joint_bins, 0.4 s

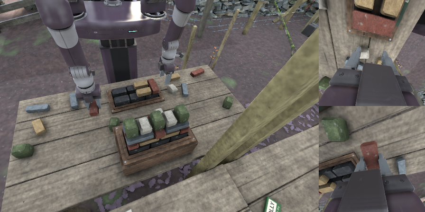R joints -6 59 12 115 5 -7 2, 363 -161 882, 0 -1 -100, -2 -100 1, 39. L joints 15 23 69 103 -3 -15 -93, 233 231 889, -1 -1 -100, -99 -16 1, 62. Torso joints 855. Base. Camera 877 -15 1513, -57 21 -79, 24 97 8

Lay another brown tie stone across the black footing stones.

71 116 142 149 125 105 169 79 221 141 138 119 127 114 40 170 128 128 128 128
